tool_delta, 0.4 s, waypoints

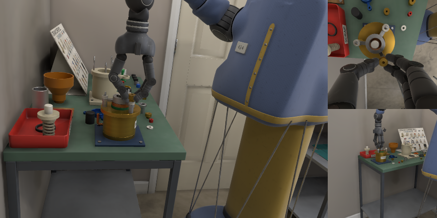R -64 241 792, 1 100 0, 97 -1 24, 12, tips 0 -19 176, 15 17 178, -15 14 177. Camera 400, 4 33 94, 99 -13 0

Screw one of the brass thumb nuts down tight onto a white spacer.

R504502500500501586488t500512494i500493498m500494498
